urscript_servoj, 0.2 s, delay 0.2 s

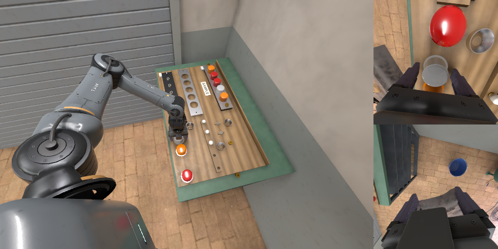R joints -36 132 16 130 -49 9 153, 363 -337 267, 0 0 -100, 0 -100 0, 94. L joints 68 65 -108 107 -56 -19 10, 353 364 45, 0 0 -100, 89 -45 0, 78. Torso joints 596. Base. Head 55 61. Camera 197 54 832, 27 40 -87, 82 -57 0
servoj([-0.6220, 2.2968, 0.2866, 2.2721, -0.8601, 0.1630, 2.6681]) # right
rq_move(0) # right
servoj([1.1938, 1.1396, -1.8772, 1.8613, -0.9789, -0.3243, 0.1774]) # left
rq_move(45) # left
set_torso([0.596])
set_base([0.000, 0.000, 0.0000])
set_head([0.9684, 1.0651])

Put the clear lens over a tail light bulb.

servoj([1.1814, 1.1342, -1.8800, 1.8489, -0.9622, -0.3278, 0.1681]) # left
